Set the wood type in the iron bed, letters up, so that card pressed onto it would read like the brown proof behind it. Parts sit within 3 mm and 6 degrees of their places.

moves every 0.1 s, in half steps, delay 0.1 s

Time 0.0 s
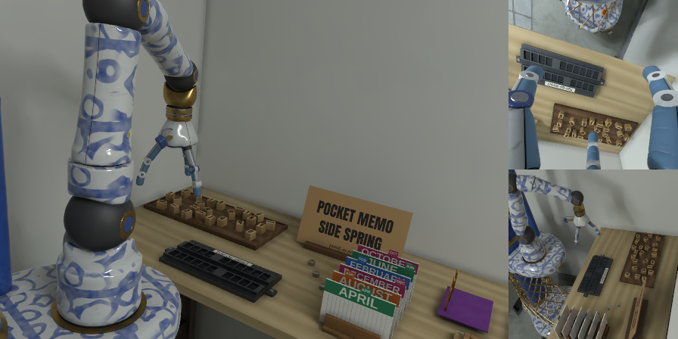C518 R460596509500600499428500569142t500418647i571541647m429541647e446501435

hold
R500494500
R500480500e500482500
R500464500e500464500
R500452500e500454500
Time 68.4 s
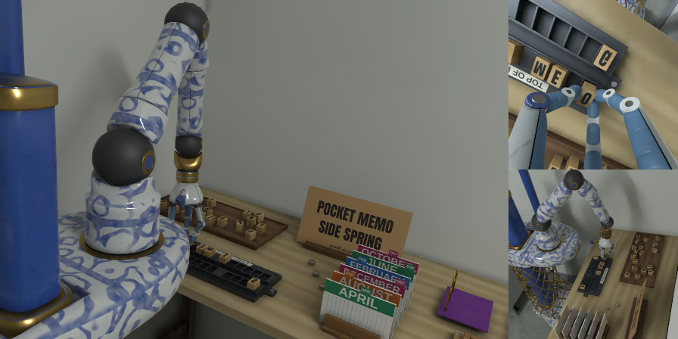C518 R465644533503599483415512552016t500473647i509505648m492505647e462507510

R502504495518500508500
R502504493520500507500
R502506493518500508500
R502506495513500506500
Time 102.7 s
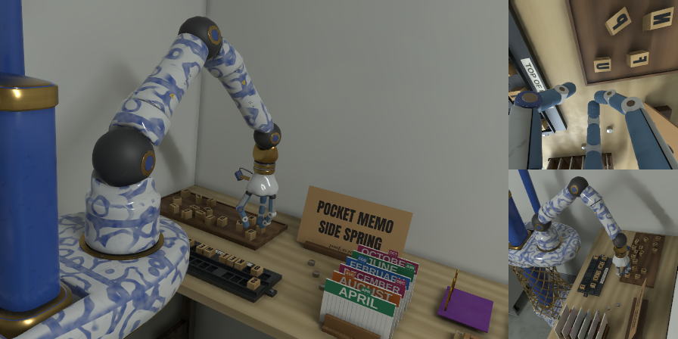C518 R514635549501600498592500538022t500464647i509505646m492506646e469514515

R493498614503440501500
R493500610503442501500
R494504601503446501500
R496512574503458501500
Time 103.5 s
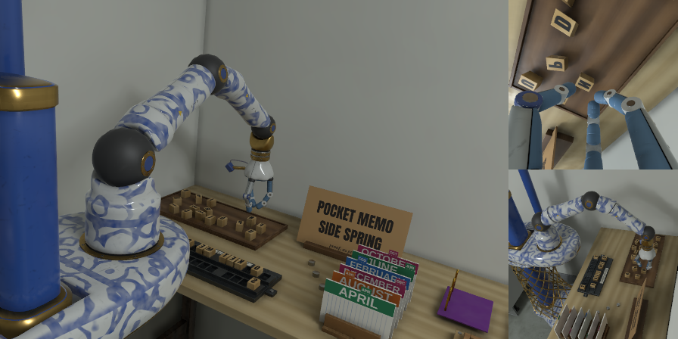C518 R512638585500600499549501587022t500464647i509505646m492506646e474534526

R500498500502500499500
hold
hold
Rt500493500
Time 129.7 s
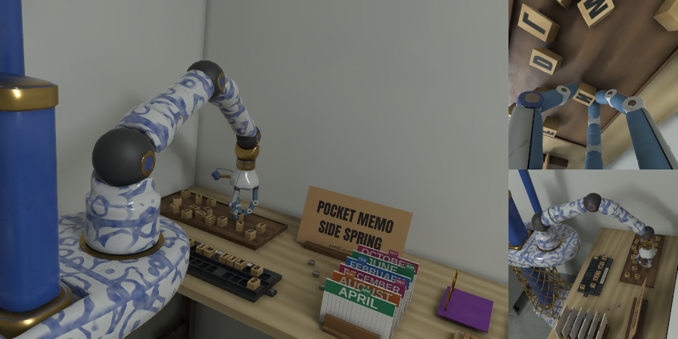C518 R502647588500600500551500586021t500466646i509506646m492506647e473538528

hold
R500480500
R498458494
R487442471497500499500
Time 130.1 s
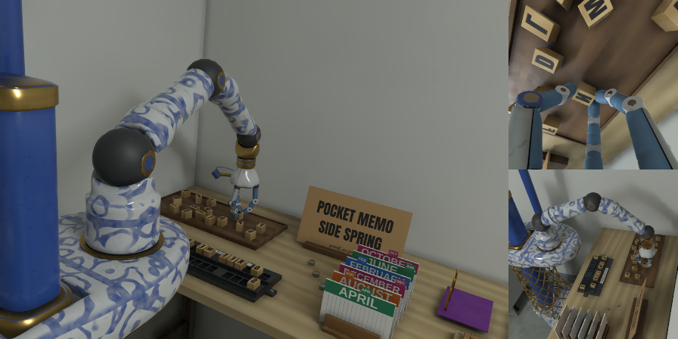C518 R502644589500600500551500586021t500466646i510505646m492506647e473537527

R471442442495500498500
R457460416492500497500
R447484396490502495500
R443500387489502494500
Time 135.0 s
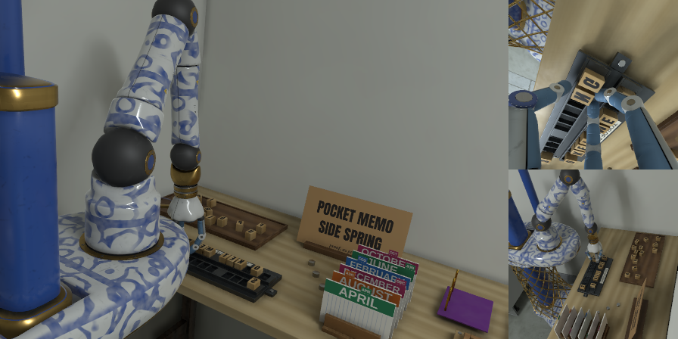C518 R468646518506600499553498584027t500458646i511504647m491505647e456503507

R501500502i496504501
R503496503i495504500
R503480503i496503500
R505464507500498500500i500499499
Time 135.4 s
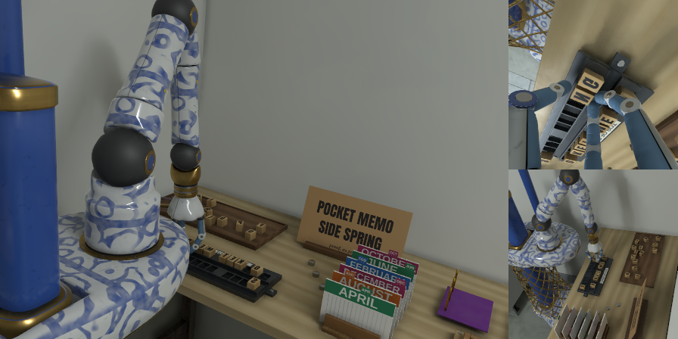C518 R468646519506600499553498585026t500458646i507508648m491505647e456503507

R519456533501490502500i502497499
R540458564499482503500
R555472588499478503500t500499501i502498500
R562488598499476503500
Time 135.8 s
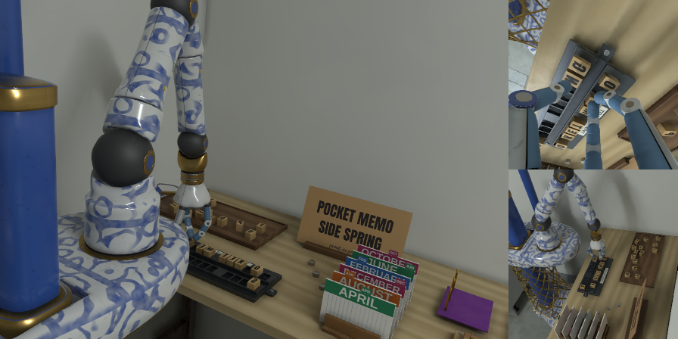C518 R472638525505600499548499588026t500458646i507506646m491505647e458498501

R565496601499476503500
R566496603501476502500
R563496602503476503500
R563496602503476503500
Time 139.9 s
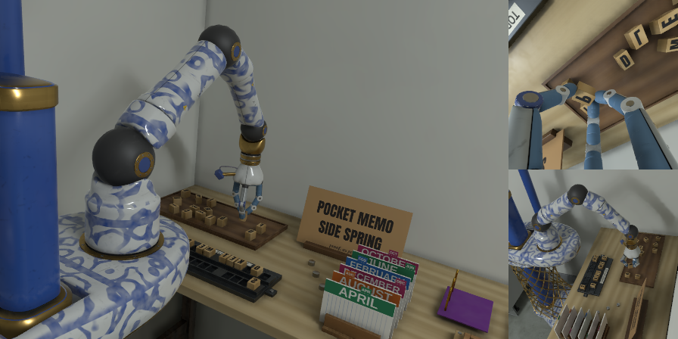C518 R504635563498600501517500599021t500466646i509505647m491505647e481515509

R535504379499520509500
R536504381498520507500
R536502381498522507500
R536502381497522510500
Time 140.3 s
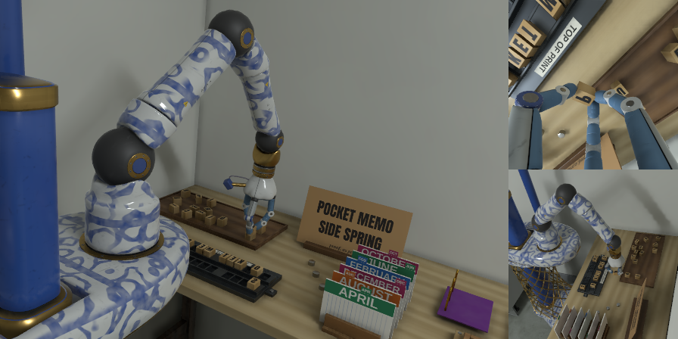C518 R511635539492600502532500595021t500466646i509505647m491505647e488508496

R534504382497520510500
R533508385497518508500
R529512392497518508500
R521518421498514505500
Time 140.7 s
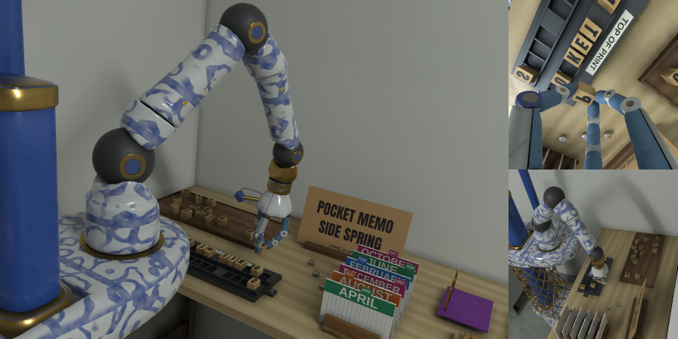C518 R519636514487599503545504589021t500466646i509505647m491505647e494505483

R514524454499508503500
R505518481498504501500
hold
hold
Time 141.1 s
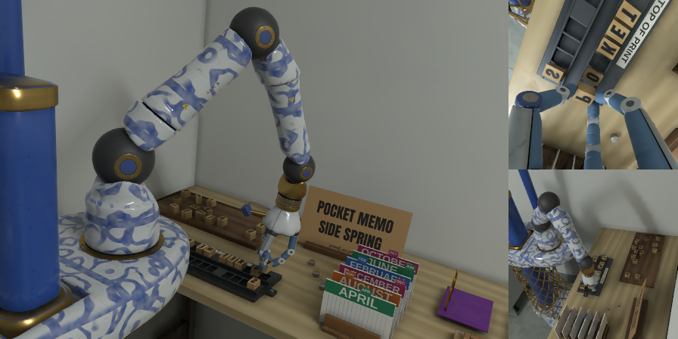C518 R522640503484599503551506586021t500466646i509505647m491505647e499507477

hold
hold
R499506503
R499512503
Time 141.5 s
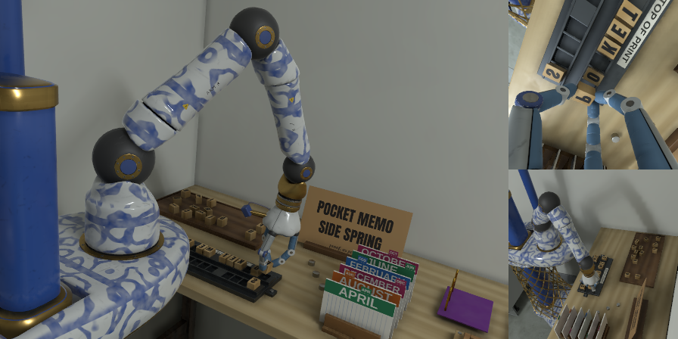C518 R522640503485599503552506585021t500466646i509505647m491505647e499507477

R499514503
R500514500
R500512500
hold
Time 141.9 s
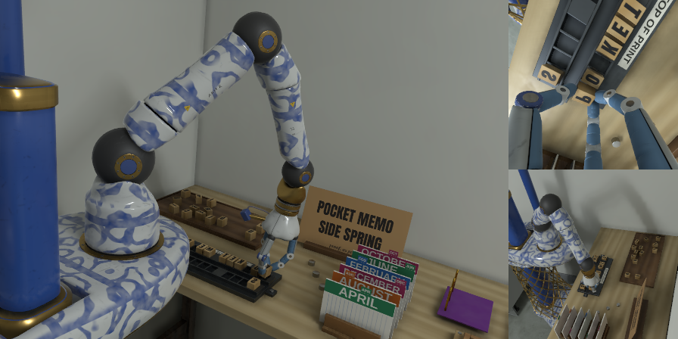C518 R522643503484599503552506585021t500466646i509505647m491505647e500509478

R505504502
R507502502
R503502501500500494500
R498502501501498487500
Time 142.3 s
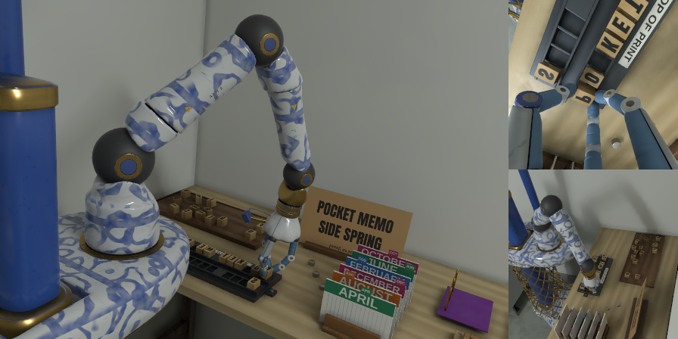C518 R522644503485599502552506585021t500465646i509505647m491505647e501510479

R494504500504498481500
R494506500503500480500
R494506502501500480500
R495504504501500485500
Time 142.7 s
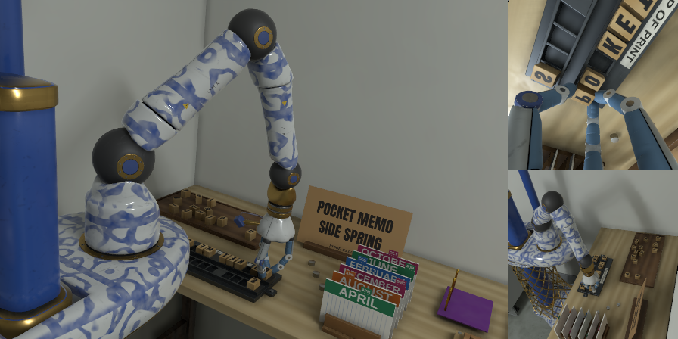C518 R522645503498600504551498586021t500465646i509505646m491505647e498508481

R497504503501500491500
hold
hold
hold
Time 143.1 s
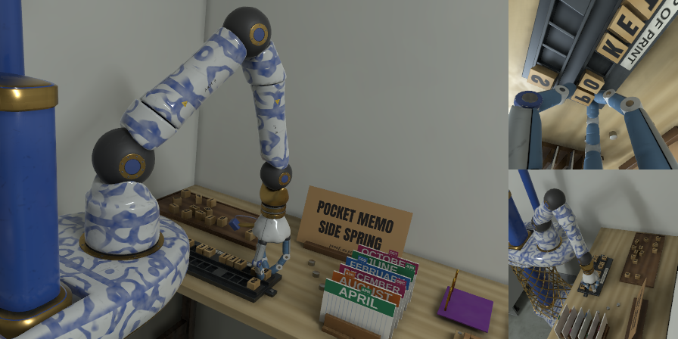C518 R521646503503600504551495586021t500465646i508504646m491504647e495507484

Rt500491500i500501500m501501500
Rt500490500i500501501
Rt500490500m501502500
Rt500495500m500501500
Rt500500501m499500500
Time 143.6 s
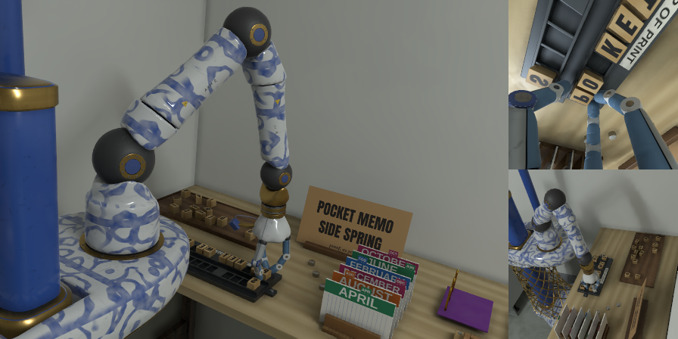C518 R521646504503600504551495586027t500455646i509505647m492506647e495507484

Rt500503500i500500499m499499500
Rt500503500
hold
hold
R503496501
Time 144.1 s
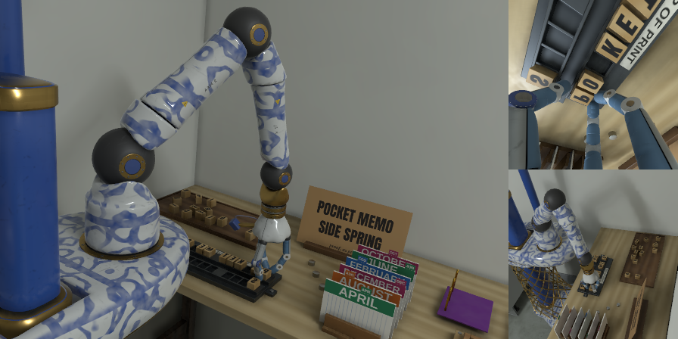C518 R521646504503600504551495586026t500457646i509505646m491505647e495507484

R503492501
R501476502
R494462507500496500500
R470456533498484501500
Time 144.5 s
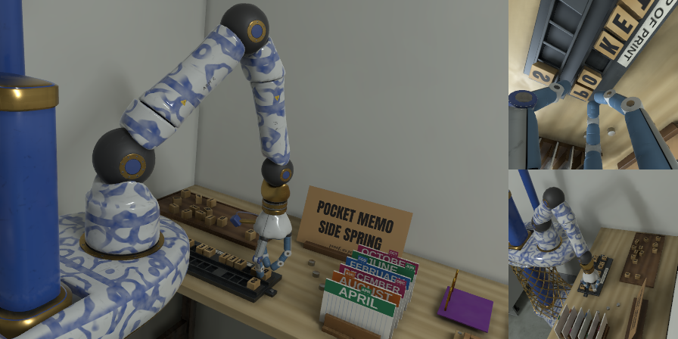C518 R521643504503600504551495586026t500457646i509505646m491505647e494505483

R447462563497470499500
R430476585497462499500
R422490592498460501500
R419498596498460501500
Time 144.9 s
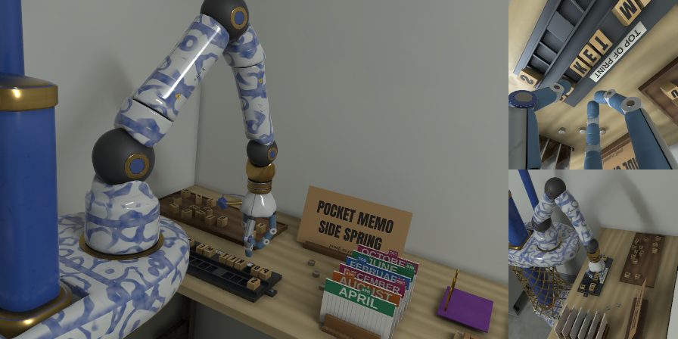C518 R510636517503600504531496595026t500457646i509505646m491505647e484500487

R417500596498460501500
R419498596498460501500
R421498595498462501500
R419498596498462501500
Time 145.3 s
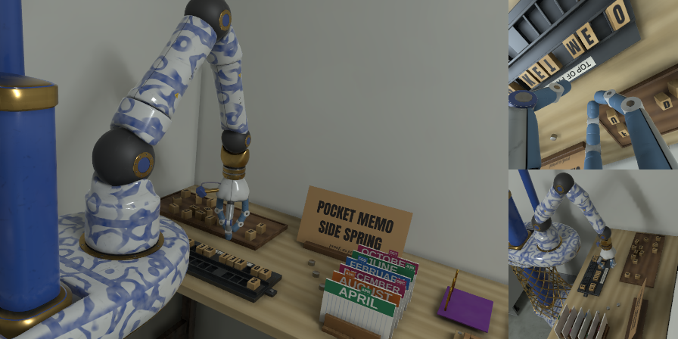C518 R493636537502600502502498600026t500457646i509505646m491505647e475502498

R419498596498460501500
R419498596500460500500
R421498595500460500500
R420498593500460500500
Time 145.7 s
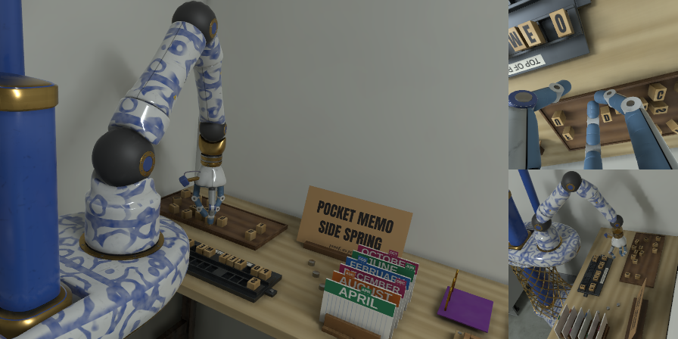C518 R476636557502600501474499597026t500457646i509505646m491505647e467506508

R420498593501460502500
R418498594499460503500
R421498595498462501500
R422500592500462500500
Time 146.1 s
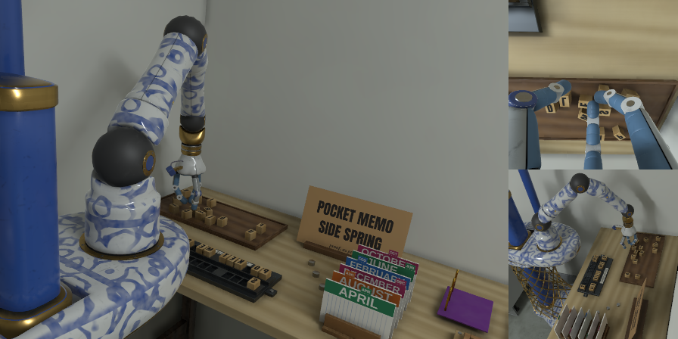C518 R459635577501600500447501585026t500457646i509505646m491505647e461514517

R427504584501464502500
R445510564501472502500
R466516541503482501500
R484512519503490501500
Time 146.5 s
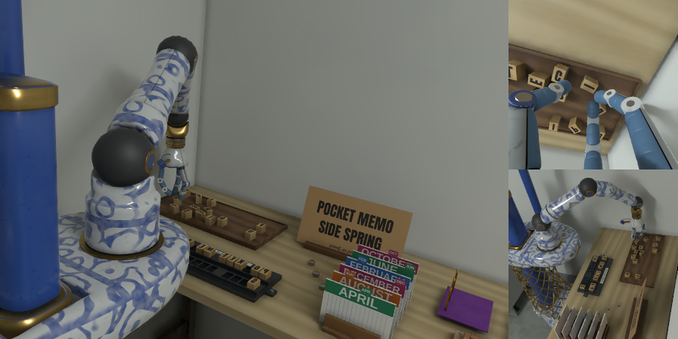C518 R445637592500600499429501571026t500457646i509505646m491505647e456525526

hold
hold
hold
R502512499500502500500
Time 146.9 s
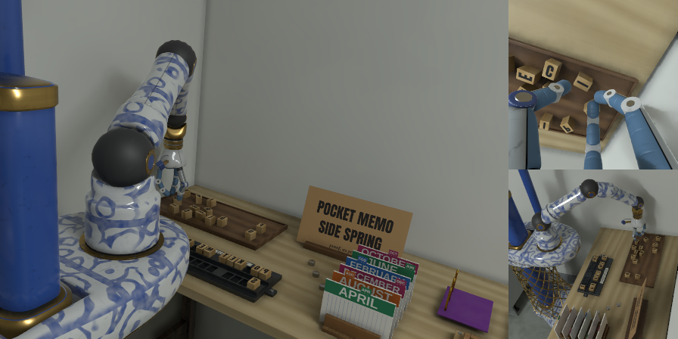C518 R444638594500600500427500568026t500457646i509505646m491505647e455528528

R503524497500504500500
R503530497
R502528499
R500524500
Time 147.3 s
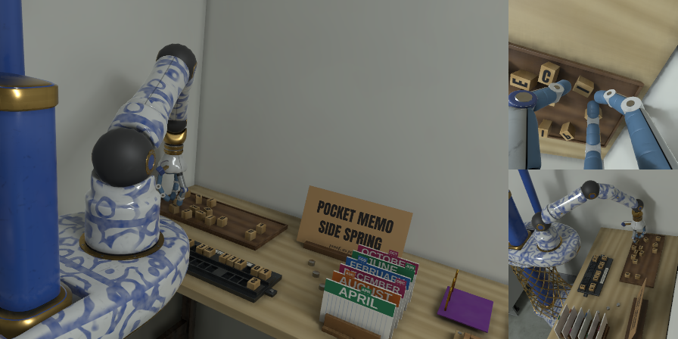C518 R445643593500600500428500570026t500457646i509505646m491505647e455530529

R500522500
R500514500
R500508500
hold
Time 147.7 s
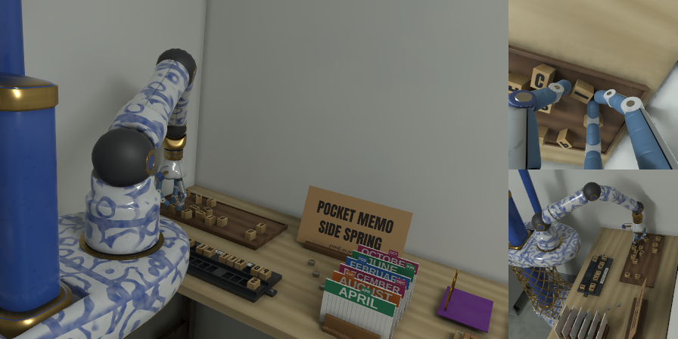C518 R445647594500600500428500570026t500457646i509505646m491505647e455533530

hold
R500500500
hold
Rt500508500
hold
Rt500507500
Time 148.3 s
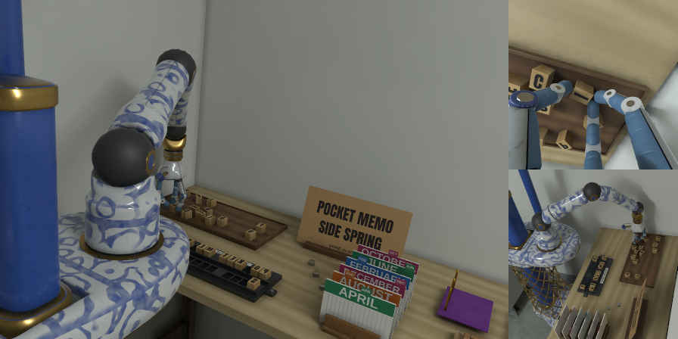C518 R445647593500600500428500570024t500461646i509505646m491505647e455533530

Rt500505500
Rt500507500i500499500
Rt500508500i500498501m501499500
Rt500509500i500496501m501498500
Rt500508498i499495500m501496499
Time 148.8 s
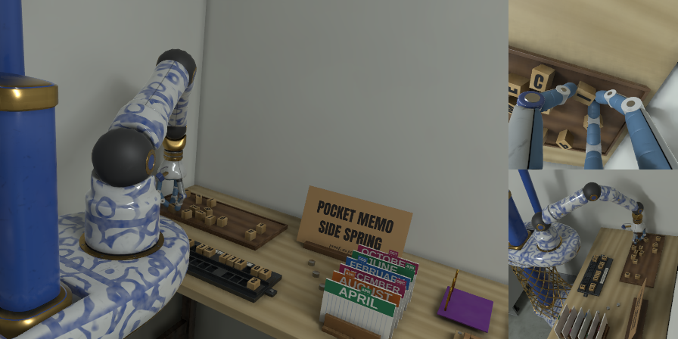C518 R445647593500600500428500570021t500466647i509507647m491506647e455533530

Ri499493498m501494499
Rt500504497i499492497m501492498
hold
hold
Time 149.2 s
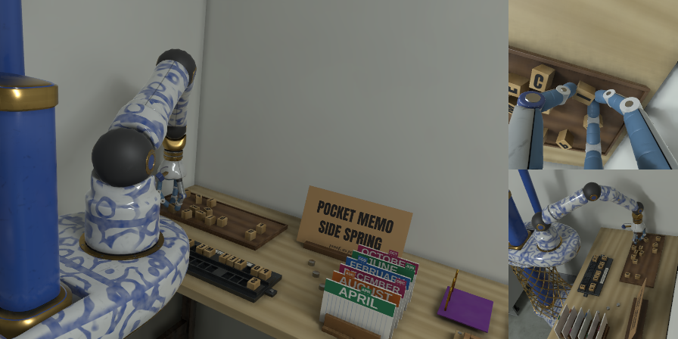C518 R445647593500600500428500570021t500465647i509505647m492505647e455533530

hold
R500482500
R502460495499502498500
R510442475499516498500
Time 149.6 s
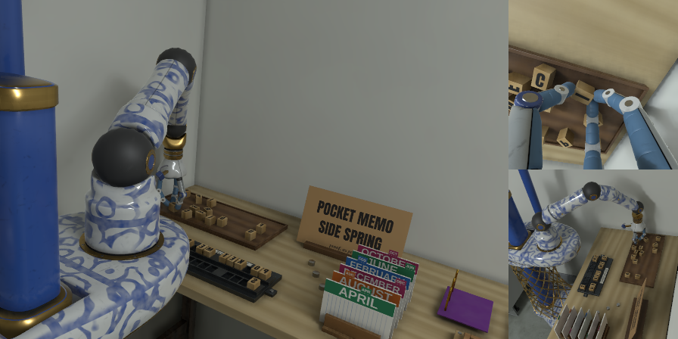C518 R445645593500600500428500570021t500464647i509503647m492503647e455532530

R517436450497532497500
R529454420495544498500e491426454
R536478398492552497500e493432453
R540492388492556495500
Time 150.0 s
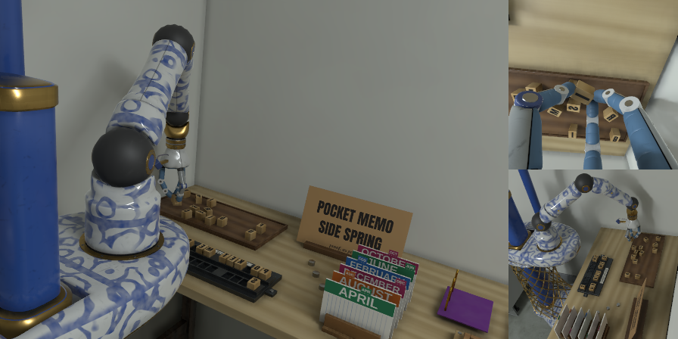C518 R449634581502600498447503585021t500464647i509503647m492503647e454519523

R542496385492556495500
R542498385493556494500
R542496385493556492500
R542496385493556492500
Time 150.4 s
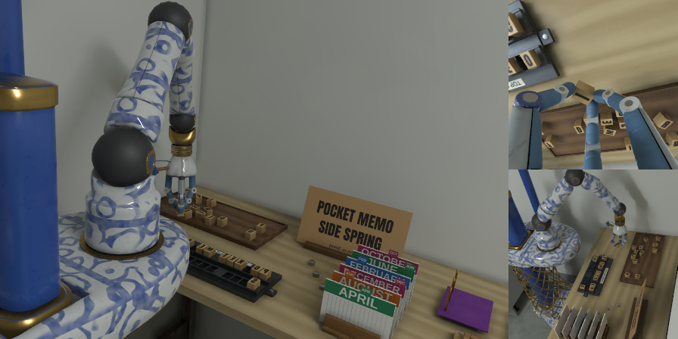C518 R458633557504600493485508599021t500464647i509503647m492503647e453508513

R542498385493556492500
R542498385494556490500
R540500388494556490500
R538510393494554490500
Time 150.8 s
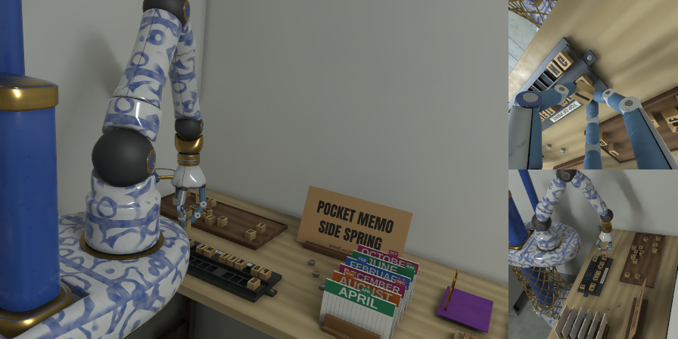C518 R467633533506599487526511596021t500464647i509503647m492503647e452500504

R536524405494548490500
R525534437497530493500
R511536468
R504524488
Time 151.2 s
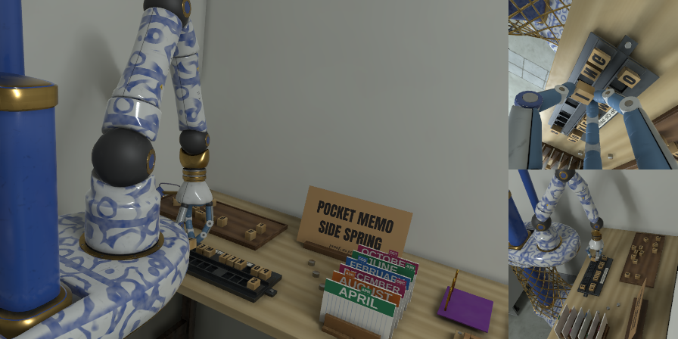C518 R473638517508598483552511585021t500463647i509503647m492503647e453499503

hold
hold
hold
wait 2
R499502503499498498500
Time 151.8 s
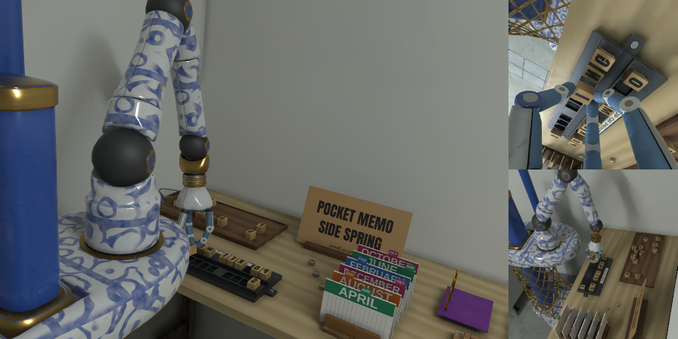C518 R473640516508598483552511585021t500463647i509503647m492503647e453501505

R497504503498496494500
R496508501
R496512501
R500514500
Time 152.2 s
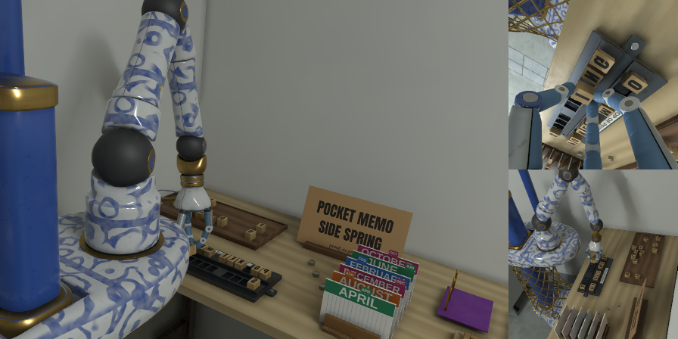C518 R473641516511598482551510586021t500463647i509503647m492503647e451502507

R500514500
R500510500
R500508500
R500504504
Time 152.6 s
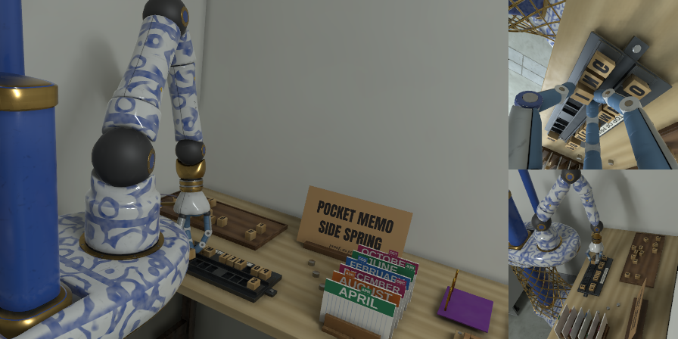C518 R473644516511598482551510586021t500463647i509503647m492503647e451504509

R498502507
R500502504506500504500
R502502499511500506500
R504504494518500508500
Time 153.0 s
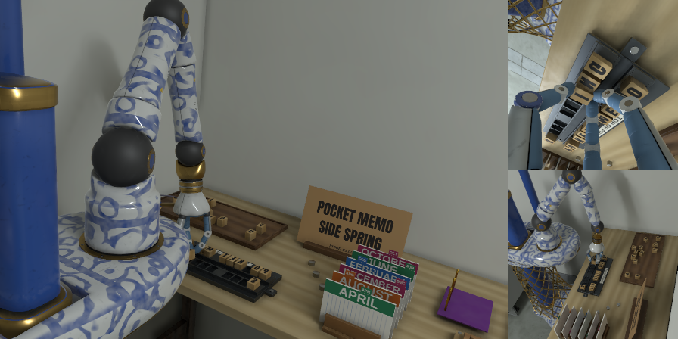C518 R472645517510598483551510586021t500463647i509503647m491503647e452505510

R504506494520500507500
R504506494518500508500
R502504495515500505500
R503502497508500503500
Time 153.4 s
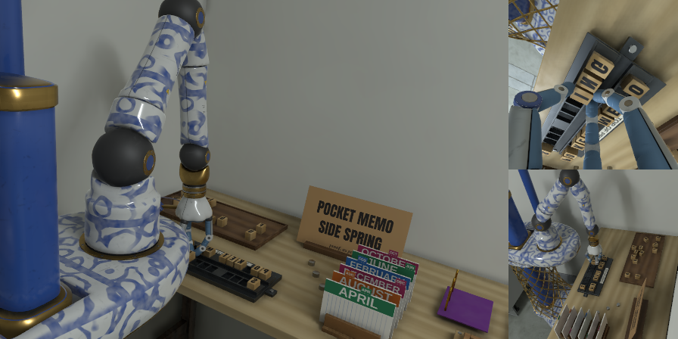C518 R473646516504600495550502586021t500463647i509503647m492502647e461503506

hold
hold
Rt500493500i500499500m501500500
Rt500490500i500499500m501500500
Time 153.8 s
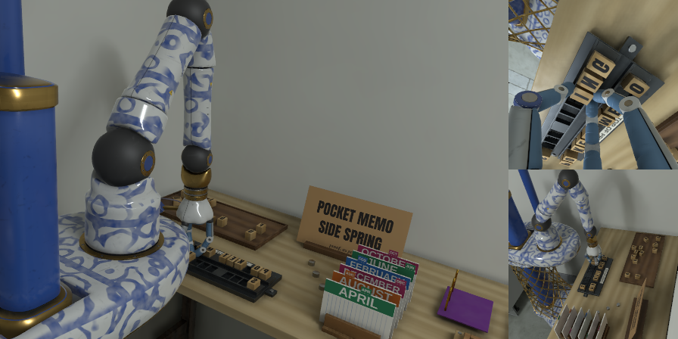C518 R473646516503600499550500586021t500463647i509503647m492502647e464503504

Rt500490500i501500500m500499500
Rt500495500i500501500m499500500
Rt500502500
Rt500504500
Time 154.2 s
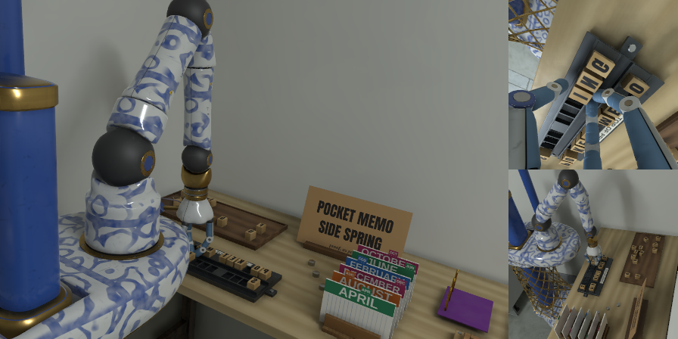C518 R473646516503600499550500586028t500452647i509503647m492502647e465503504

Rt500504500
hold
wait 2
R501498502i500499500
R501494504
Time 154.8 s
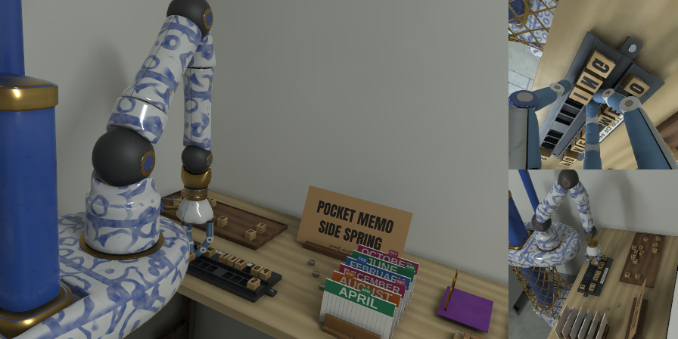C518 R473646516503600499550500586025t500457647i509503647m491503647e465503504

R501480502i499500500
R500466506i500501500m500501500
R503456535502502499500i500502500m500502500
R504458571
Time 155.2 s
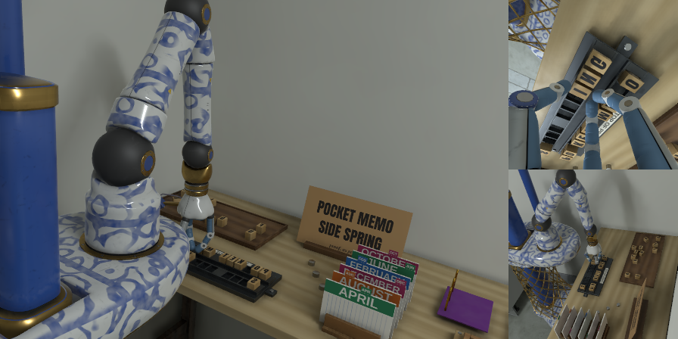C518 R473642517503600499550500586025t500457647i508503647m491503647e463500501

R506474598
R506488611501500502500i500501500
R507496617
R507498617503502501500
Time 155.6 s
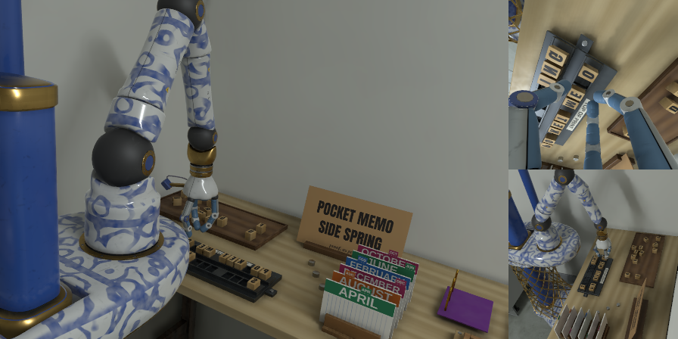C518 R474636535503600499551499586026t500457647i509504647m491504647e460500502

R507498617
R506498616504502500500
R508498615
R508498615
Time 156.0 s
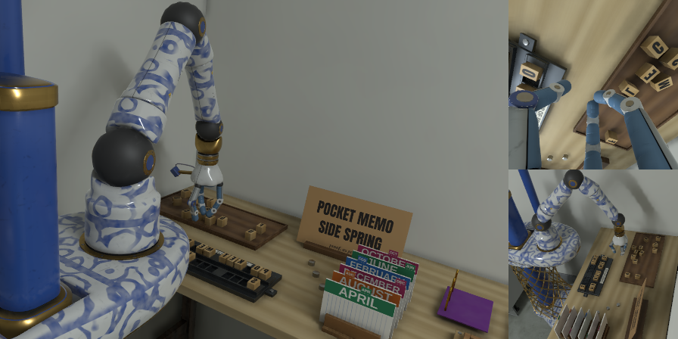C518 R476636560502600500552499585026t500457647i508505647m491504647e460508512

R507496617504500500500
R507498617504502500500
R507498617
R506498616
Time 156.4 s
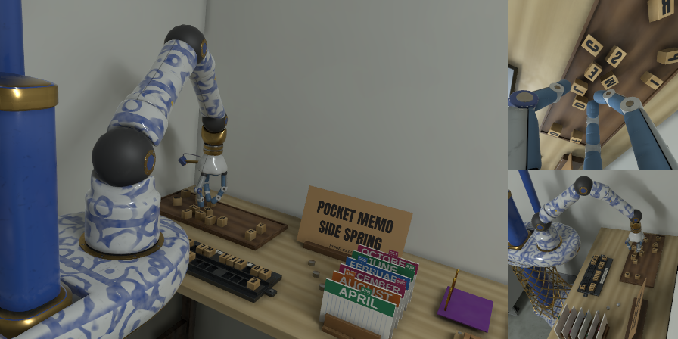C518 R477635584501600501553498585026t500457647i508505647m491504647e461521522

R507500613504502500500
R508504604
R506512577
R503518548
